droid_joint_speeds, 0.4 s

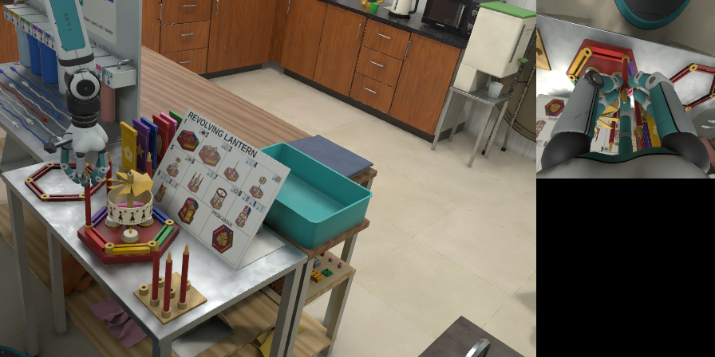R joints 24 32 137 -2 11 -66, 370 -141 989, 0 -1 -100, 72 69 -1, 24, tips 0 -20 147, 19 -6 147, 12 16 146, -12 16 147, -19 -6 147. Torso joints 883. Base. Camera -258 -1159 1715, 70 51 -50, 65 -75 14

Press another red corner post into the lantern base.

[0.02, -0.28, 0.07, 0.03, 0.21, -0.05, 0.85, 0.000, 0.000, 0.000, 0.000, 0.000, 0.000, 0.000, 0.000, 0.000, 0.000, 0.000, 0.000, 0.000, 0.000, 0.000, 0.000, 0.000, 0.000, 0.000]
